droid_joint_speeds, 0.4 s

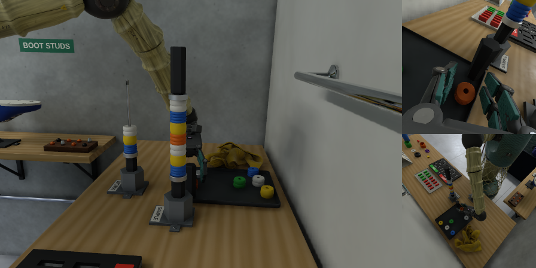R joints 112 20 22 82 107 90 157, 763 -422 50, -38 -72 -59, -89 46 1, 54. Torso joints 585. Base. Camera 302 -1048 404, 59 76 -28, 79 -61 2

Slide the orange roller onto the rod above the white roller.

[-0.01, 0.00, 0.00, -0.01, 0.00, 0.00, 0.00, 0.76, 0.000, 0.000, 0.000, 0.000]
